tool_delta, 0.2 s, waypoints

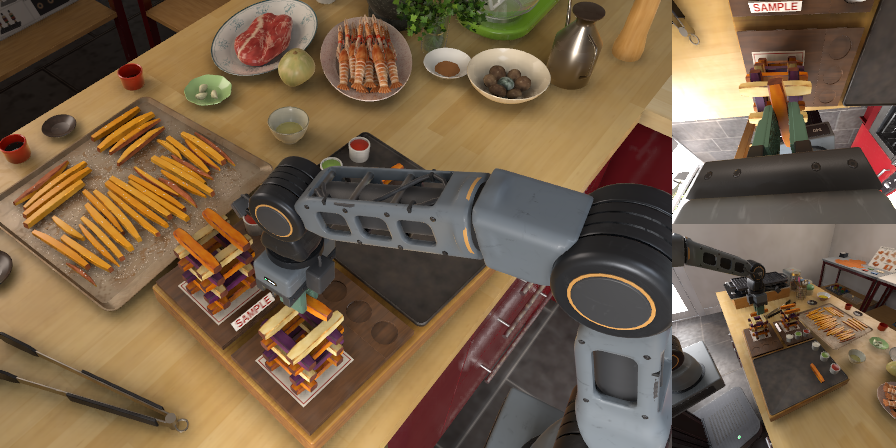R -53 717 463, 0 100 0, 58 0 82, 14. Camera 930, 0 78 63, 100 1 0

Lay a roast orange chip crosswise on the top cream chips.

R496470495501501513498
